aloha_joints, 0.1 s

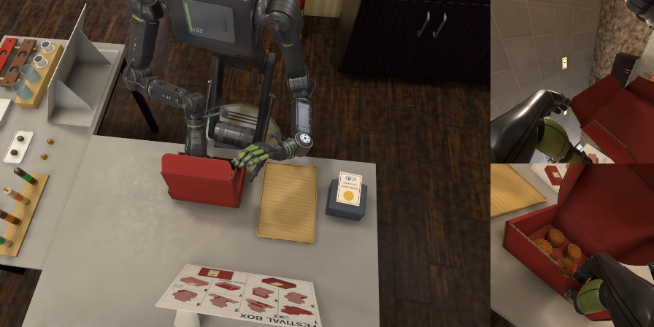R joints 31 14 -66 108 4 -83 55, 401 40 825, 2 2 -100, 96 26 2, 0, tips 16 44 122, 19 56 125, 4 55 124, -12 53 121, -27 54 109. L joints -4 15 16 102 124 -52 -115, 483 227 1000, 86 -45 -21, 0 43 -90, 93, tips 15 7 124, 21 -101 125, 4 -101 125, -12 -101 122, -28 -100 105. Torso joints 458. Base. Camera 917 401 2011, -41 -16 -90, -29 96 -4
[-0.063, 0.263, 0.273, 1.777, 2.169, -0.911, -2.009, 0.97, 0.015, 0.007, 0.124, 0.021, -0.101, 0.125, 0.004, -0.101, 0.125, -0.012, -0.101, 0.122, -0.028, -0.100, 0.105, 0.542, 0.240, -1.160, 1.880, 0.068, -1.457, 0.967, 0.00, 0.016, 0.044, 0.122, 0.019, 0.056, 0.125, 0.004, 0.055, 0.124, -0.012, 0.053, 0.121, -0.027, 0.054, 0.109, 0.458, 0.000, 0.000, 0.000]

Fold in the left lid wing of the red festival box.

[-0.045, 0.337, 0.282, 1.735, 2.170, -0.940, -1.948, 0.91, 0.015, 0.005, 0.125, 0.021, -0.099, 0.126, 0.004, -0.100, 0.125, -0.012, -0.100, 0.122, -0.028, -0.100, 0.105, 0.529, 0.243, -1.169, 1.859, 0.065, -1.443, 0.972, 0.00, 0.016, 0.042, 0.122, 0.018, 0.057, 0.125, 0.004, 0.056, 0.123, -0.012, 0.055, 0.121, -0.027, 0.056, 0.109, 0.458, 0.000, 0.000, 0.000]
